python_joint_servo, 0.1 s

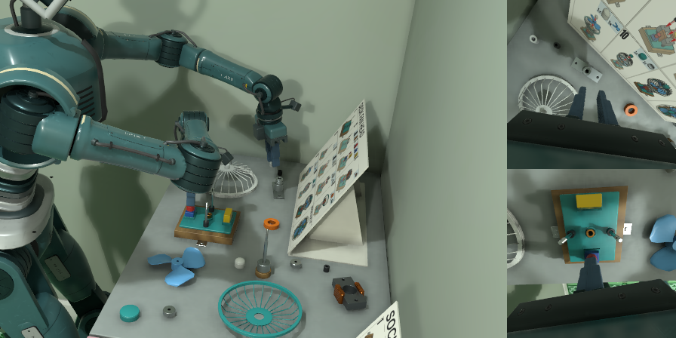R joints 72 0 -97 89 -108 82 -84, 356 92 71, 0 1 -100, -8 -100 -1, 0. L joints 77 37 -87 75 -107 77 -125, 583 239 113, 17 5 -98, 25 -97 0, 22. Torso joints 443. Base. Camera 274 -1269 882, 15 87 -46, 99 -13 8
right.servo_j([1.264, -0.008, -1.699, 1.547, -1.878, 1.435, -1.466])
right.gripper.move(0.000)
left.servo_j([1.339, 0.642, -1.517, 1.305, -1.873, 1.336, -2.190])
left.gripper.move(0.022)
torso.move(0.443)
base.move(0.000, 0.000, 0.000)

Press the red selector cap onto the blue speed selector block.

right.servo_j([1.240, -0.015, -1.723, 1.512, -1.891, 1.414, -1.483])
left.servo_j([1.339, 0.637, -1.516, 1.293, -1.869, 1.336, -2.198])
torso.move(0.442)
